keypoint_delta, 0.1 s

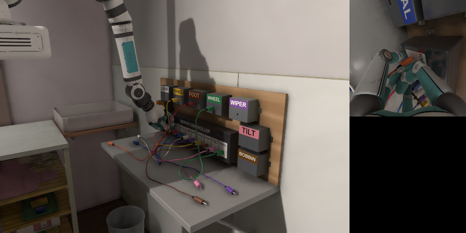R -39 340 1146, 52 77 36, 73 -19 -66, 23, tips 0 -22 149, -20 6 98, 11 14 146, -12 16 145, 10 3 129. Base. Camera 415, 0 24 97, 100 2 0

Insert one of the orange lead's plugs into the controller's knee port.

R501501502497501503500504488t500500500i500500500m507506503r500500500l500500500 B500500500
